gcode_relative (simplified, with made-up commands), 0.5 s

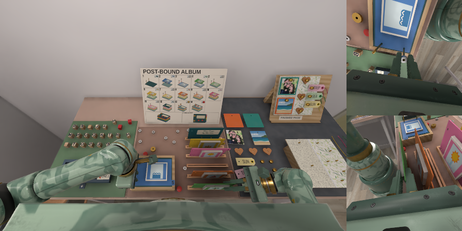R 207 -207 869, 1 87 -50, 100 1 3, 9. L 237 147 895, 0 1 -100, -100 0 0, 15. Base. Head 0 54. Camera 107 0 1472, 58 0 -81, 0 -100 0

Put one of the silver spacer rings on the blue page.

T1 G91 G1 X0.1 Y-0.9 Z8.6 A0.0 B0.0 C0.0 S0.0
T2 G91 G1 X-0.8 Y0.0 Z-37.3 A0.0 B0.0 C0.0 S0.0
